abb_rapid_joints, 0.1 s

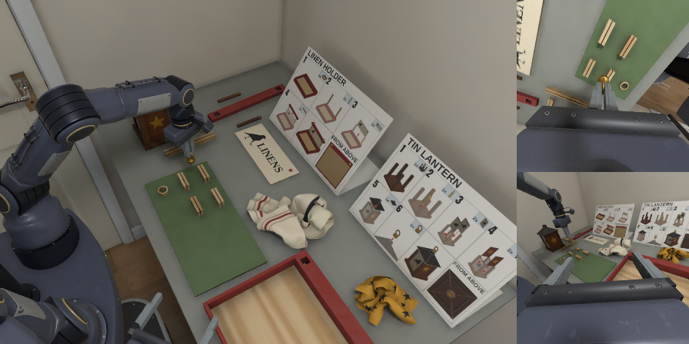R joints 70 -4 0 136 63 86 32, 302 -289 1080, 75 63 -18, 64 -77 -5, 110. L joints -48 54 -73 92 35 65 86, 498 204 967, 1 0 -100, -92 -40 -1, 4. Torso joints 516. Base. Camera 278 -626 1860, 31 57 -76, 88 -48 0
T_ROB_R: MoveAbsJ [69.5,-4.1,-0.2,135.8,63.4,85.6,32.4], vmax, fine, tool0;
T_ROB_R: g_MoveTo 110.0;
T_ROB_L: MoveAbsJ [-48.2,54.1,-73.0,92.0,35.3,64.5,86.4], vmax, fine, tool0;
T_ROB_L: g_MoveTo 4.1;
Set_torso [515.5];
Set_base [0.0,0.0,0.0];

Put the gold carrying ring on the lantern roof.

T_ROB_L: MoveAbsJ [-47.8,50.5,-77.8,89.3,32.4,70.1,89.7], vmax, fine, tool0;
T_ROB_L: g_MoveTo 0.0;
